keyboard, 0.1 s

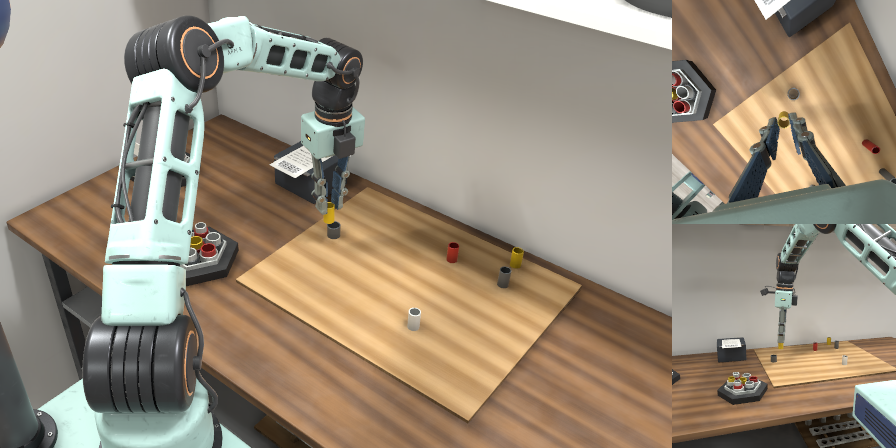R -5 781 1112, -3 100 6, 86 0 51, 20. Base. Camera 907, 1 60 80, 100 -1 0

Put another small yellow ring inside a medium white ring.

> a18 s4 q4 x4
